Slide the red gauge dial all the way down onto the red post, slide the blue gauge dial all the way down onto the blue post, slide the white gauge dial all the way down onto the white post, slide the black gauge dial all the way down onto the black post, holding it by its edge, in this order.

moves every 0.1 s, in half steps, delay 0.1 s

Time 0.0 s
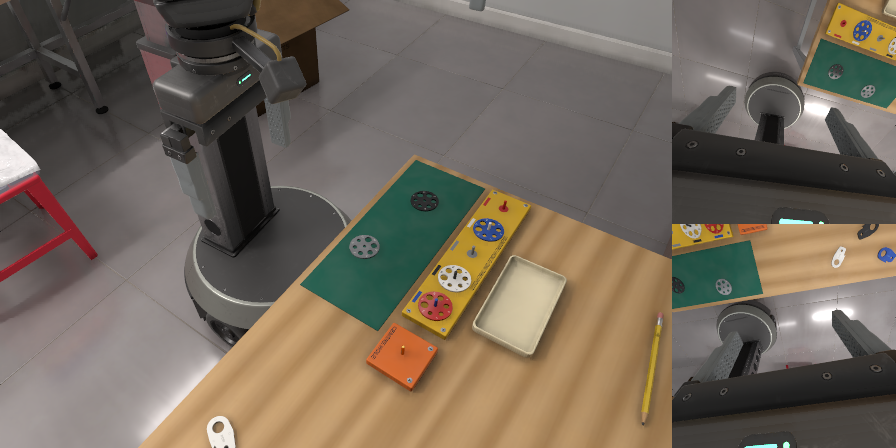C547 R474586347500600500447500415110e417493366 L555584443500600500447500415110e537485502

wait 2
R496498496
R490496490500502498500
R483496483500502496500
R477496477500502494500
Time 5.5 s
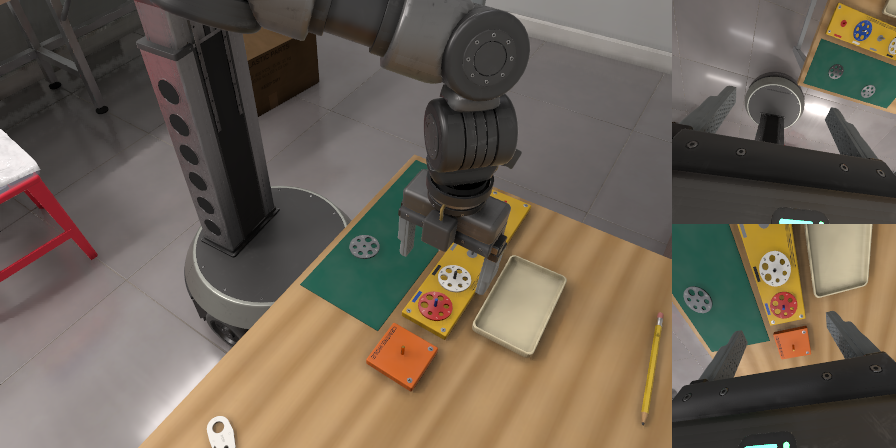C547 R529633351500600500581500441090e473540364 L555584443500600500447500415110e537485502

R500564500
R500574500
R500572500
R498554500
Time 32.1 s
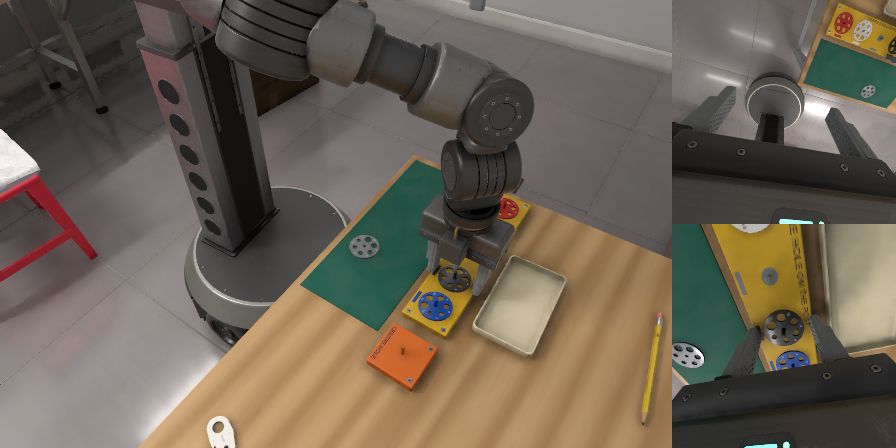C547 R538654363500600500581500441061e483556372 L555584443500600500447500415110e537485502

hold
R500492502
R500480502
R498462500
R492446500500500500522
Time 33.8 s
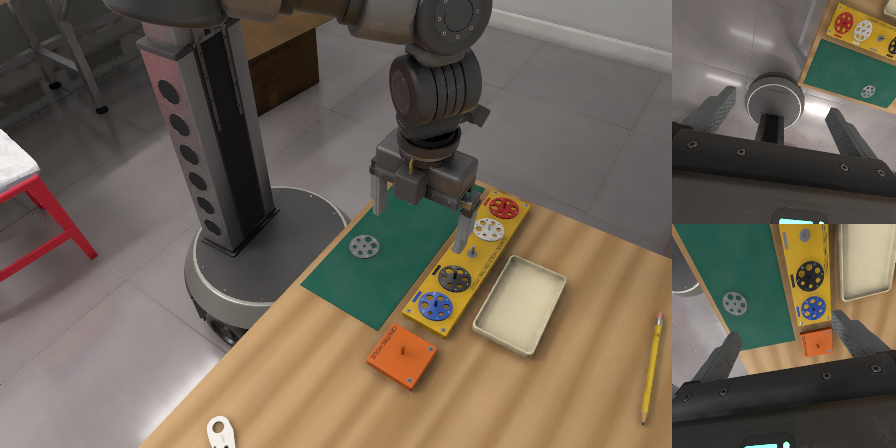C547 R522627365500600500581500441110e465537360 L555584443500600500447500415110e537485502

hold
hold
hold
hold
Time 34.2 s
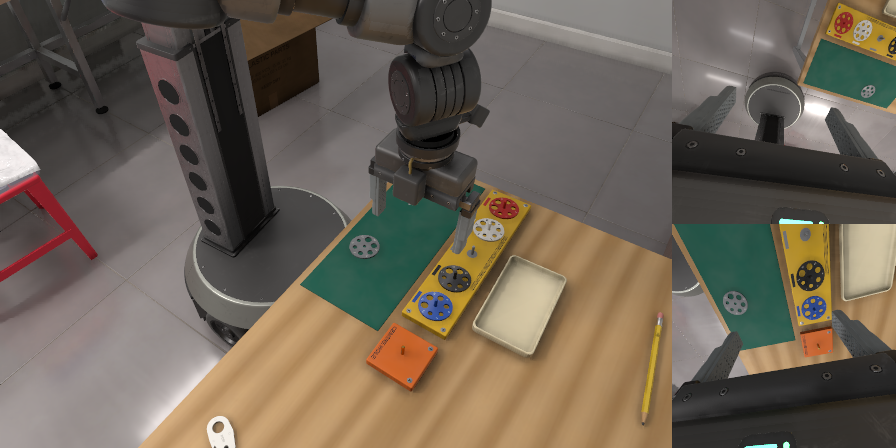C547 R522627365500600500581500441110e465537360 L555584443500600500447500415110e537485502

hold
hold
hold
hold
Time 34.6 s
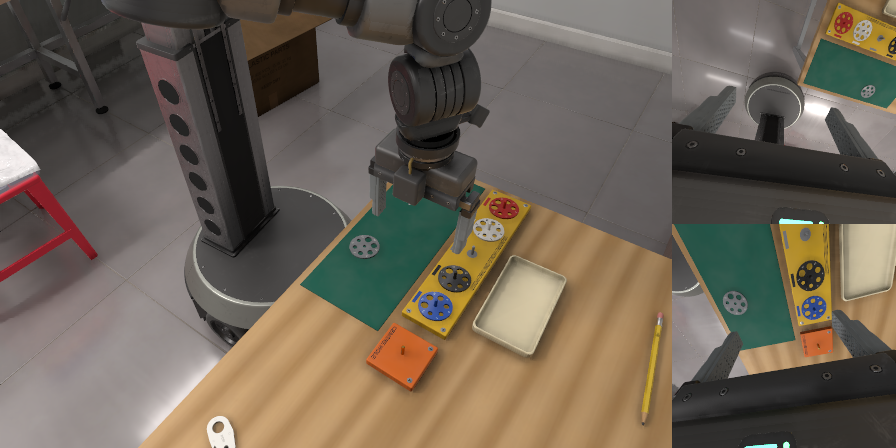C547 R522627365500600500581500441110e465537360 L555584443500600500447500415110e537485502

done
